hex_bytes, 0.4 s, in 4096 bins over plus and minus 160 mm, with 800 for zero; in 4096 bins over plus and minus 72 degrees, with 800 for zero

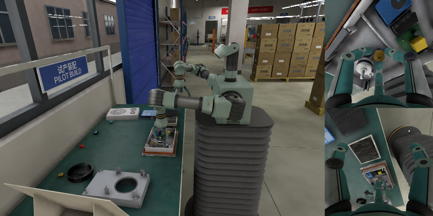R 115 501 1483, -1 100 0, 53 0 -85, 142, tips 0 -82 147, 71 41 146, -71 41 146. L -27 688 1208, 1 100 0, 32 0 95, 34, tips 0 24 146, 22 -13 147, -23 -13 146. Base. Camera 1545, -1 36 93, 100 3 0

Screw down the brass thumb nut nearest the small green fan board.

8008008008008008000008008008008008008008008008008007FF7928008007FDBE580080F800800800800800800800800800800
